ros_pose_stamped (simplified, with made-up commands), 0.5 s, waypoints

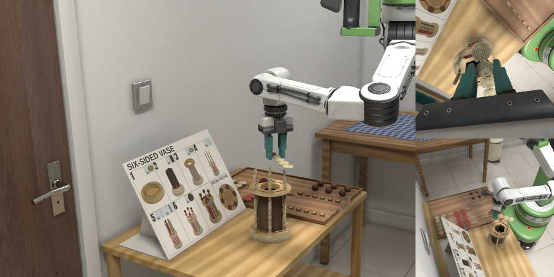R 641 259 241, 0 0 -100, -72 -70 0, 31. Base. Camera 29 1780 774, 47 -84 -28, -88 -48 -3
pose: {position: {x: 0.6411, y: 0.2592, z: 0.2411}, orientation: {x: -0.921, y: 0.389, z: -0.001, w: 0.001}}
gripper: {position: 0.0309}
base: {forward: 0.0000, left: 0.0000, turn_left: 0.000}

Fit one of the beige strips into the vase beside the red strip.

pose: {position: {x: 0.6274, y: 0.3194, z: 0.2295}, orientation: {x: -0.944, y: 0.329, z: -0.002, w: -0.001}}
gripper: {position: 0.0287}
base: {forward: 0.0000, left: 0.0002, turn_left: 0.000}
